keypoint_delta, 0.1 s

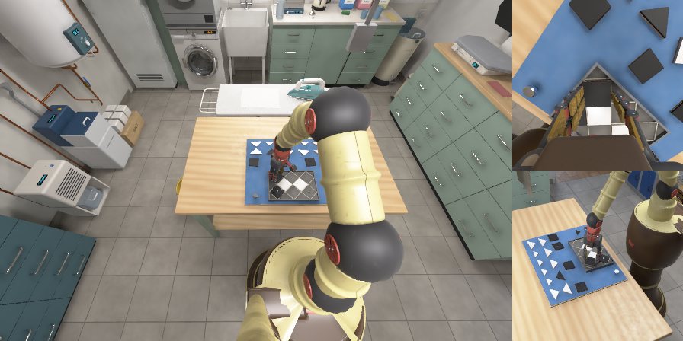R 116 858 485, 0 100 0, 70 0 71, 57. Base. Camera 1806, 0 86 51, 100 0 0

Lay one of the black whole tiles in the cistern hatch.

R500508506503496491497502484
